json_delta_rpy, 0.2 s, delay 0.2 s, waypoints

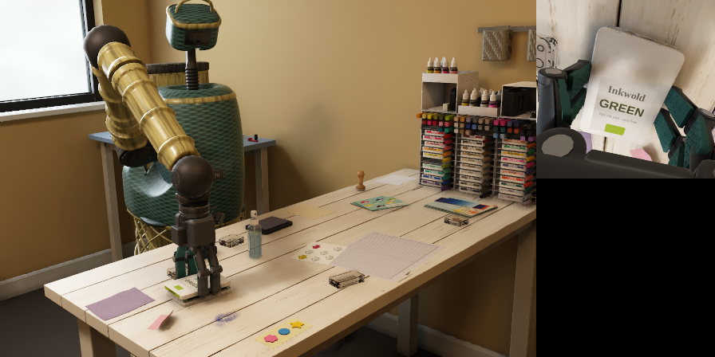R 856 -329 30, 0 -2 -100, 99 13 -1, 83. Base. Camera 1969 -744 542, -86 46 -24, 48 88 -3

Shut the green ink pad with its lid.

{"arm": {"position": {"x": 0.7, "y": 2.7, "z": -8.0}, "grip": 0.65}, "base": {"forward": 0.0, "left": 0.0, "turn_left": -0.1}}
